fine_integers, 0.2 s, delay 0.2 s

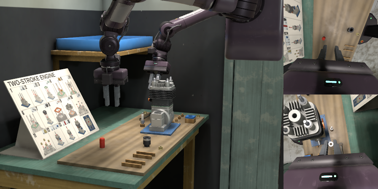R 514 -312 174, 6 47 -88, 99 -10 1, 17. L 521 118 184, 1 -11 -99, -100 -5 0, 26. Base. Camera -92 1473 475, 34 -92 -17, -94 -35 0
51392,-31249,17423,-20547,-18626,-5218,1678,52084,11764,18369,22248,-21062,1204,2621,0,0,0

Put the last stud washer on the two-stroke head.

45490,-30561,26637,-19658,-19319,-4953,1328,52106,11762,18355,22256,-21071,1197,2621,0,-14,4
